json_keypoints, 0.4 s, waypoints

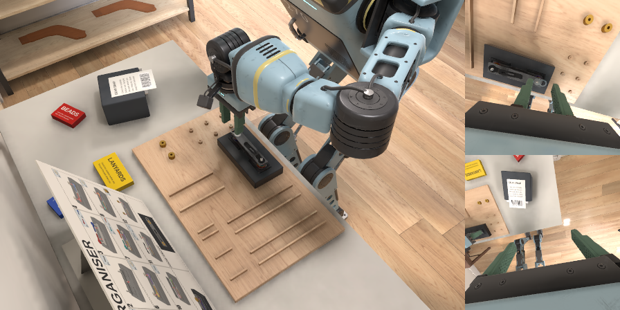R 438 -249 339, 0 0 -100, 0 -100 0, 110. L 425 117 88, 0 0 -100, 10 -100 0, 37. Base. Camera 800 732 860, -33 -54 -78, -84 55 -3
{"right": {"points": [437.7, -249.0, 459.4, 437.7, -184.0, 339.4, 437.8, -314.0, 339.4]}, "left": {"points": [424.5, 116.7, 208.4, 427.8, 88.7, 88.3, 422.2, 145.8, 88.5]}, "base": [0.0, 0.0, 0.000]}

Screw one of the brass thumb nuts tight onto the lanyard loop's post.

{"right": {"points": [438.3, -249.3, 459.0, 438.3, -184.3, 339.1, 438.3, -314.3, 339.0]}, "left": {"points": [510.4, 86.5, 195.0, 525.1, 61.7, 75.1, 497.0, 111.7, 75.0]}}
